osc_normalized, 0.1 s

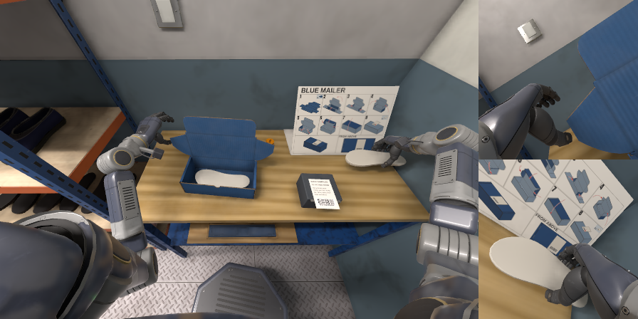R 637 -485 79, 1 0 -100, 99 11 1, 60, tips 15 9 124, 21 85 125, 4 83 125, -12 81 121, -28 82 109. L 552 370 167, 67 -8 -74, -74 -6 -67, 71, tips 14 -4 125, 21 -89 125, 4 -90 125, -13 -90 122, -27 -91 108. Base. Camera 110 12 588, 63 11 -77, 17 -99 0

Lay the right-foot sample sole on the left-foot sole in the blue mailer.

[-0.058, 0.094, 0.096, -0.001, -0.010, -0.004, 0.05, 0.000, 0.000, 0.000, 0.000, 0.000, 0.000, 0.000, 0.000, 0.000, 0.000, 0.000, 0.000, 0.000, 0.000, 0.000, 0.000, 0.000, 0.000, 0.000, 0.000, 0.000, -0.46, 0.000, 0.000, 0.000, 0.000, 0.000, 0.000, 0.000, 0.000, 0.000, 0.000, 0.000, 0.000, 0.000, 0.000, 0.000, 0.000, 0.000, 0.000]
